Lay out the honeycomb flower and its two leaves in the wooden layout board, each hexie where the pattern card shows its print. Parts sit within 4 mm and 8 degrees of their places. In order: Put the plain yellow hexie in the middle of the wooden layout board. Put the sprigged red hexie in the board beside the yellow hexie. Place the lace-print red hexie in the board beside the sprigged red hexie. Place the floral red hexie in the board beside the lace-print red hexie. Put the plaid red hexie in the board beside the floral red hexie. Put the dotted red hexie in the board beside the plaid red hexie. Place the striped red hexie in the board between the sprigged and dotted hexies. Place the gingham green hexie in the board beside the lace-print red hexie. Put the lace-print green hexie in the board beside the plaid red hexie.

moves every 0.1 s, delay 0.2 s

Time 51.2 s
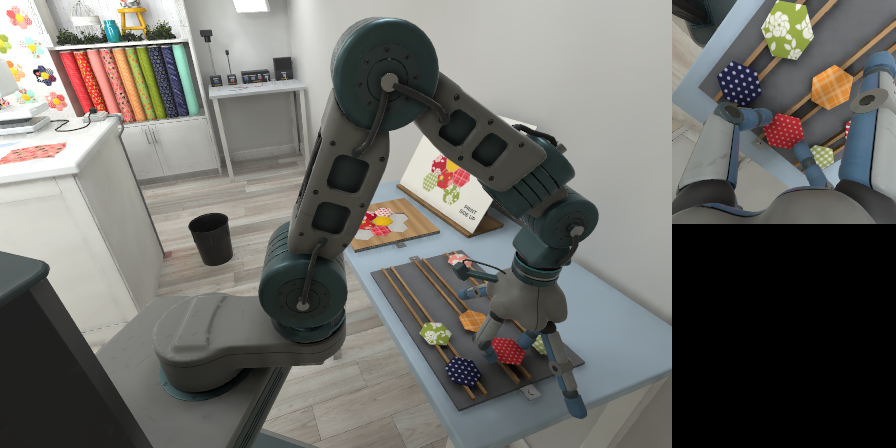C532 R567621347500600500594500534048t500466658i621500641m500533658r378500640e509513344

Rm500498499
R499500502
R497497511
R495493522i501500500
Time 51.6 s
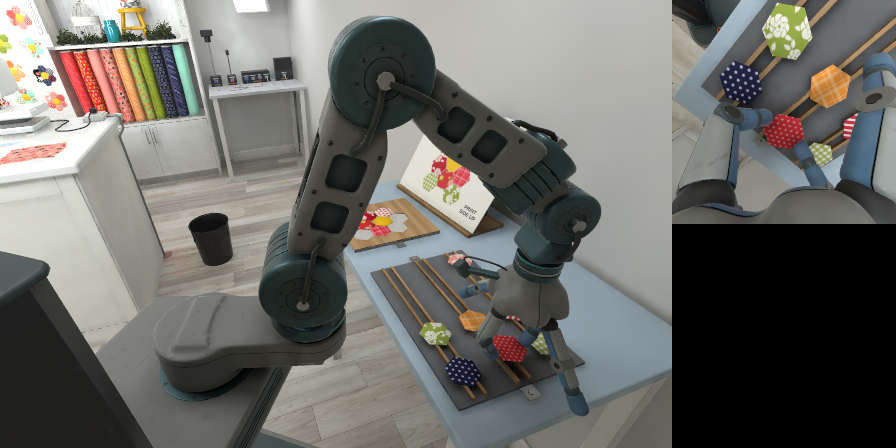C532 R567621347500600500594500534048t500466658i620500641m500534658r378500640e509513344

R491492537e490497514
R488493547i500500501e489497519
R487496552500501500500e491498523
R487499553i500500499e494499524
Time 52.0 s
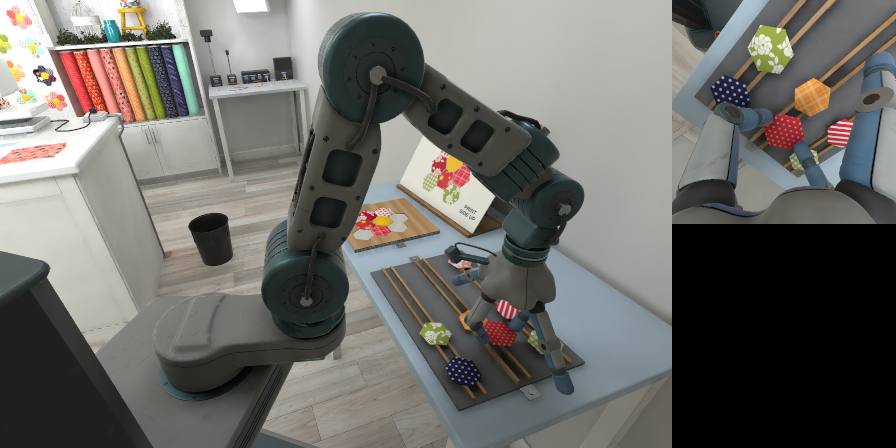C532 R564618359500600500594500534048t500466658i621500641m500533657r378500640e505512350

R487500553
R488500553
R487500554500500500500
R487500553
